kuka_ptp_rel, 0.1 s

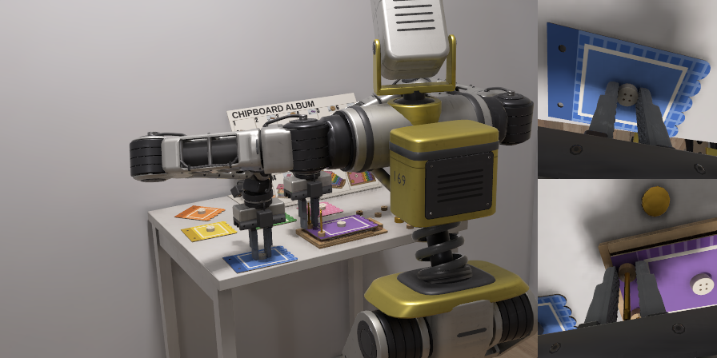R joints 95 -6 -111 79 -81 70 -106, 398 92 35, 0 0 -100, 14 -99 0, 19. L joints 84 68 -107 132 -107 75 -109, 306 247 15, 0 0 -100, 8 -100 0, 20. Torso joints 331. Base. Camera -1177 674 653, 92 -28 -29, -31 -95 -5

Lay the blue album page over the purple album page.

R: GRIP(31.8)
L: GRIP(0.0)
